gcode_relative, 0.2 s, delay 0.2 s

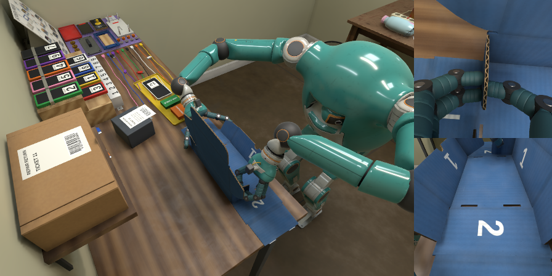R 559 -165 27, -3 90 -43, 100 3 0, 126, tips 0 -102 126, 12 103 128, -12 101 130. L 611 92 32, 56 -1 -83, 0 -100 1, 0, tips 0 9 128, 12 -6 130, -12 -6 131. Base. Camera 905 373 739, -35 -57 -75, -84 54 -2

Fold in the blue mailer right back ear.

T2 G91 G1 X-0.4 Y0.0 Z-2.3 A0.0 B0.0 C0.0 S0.6
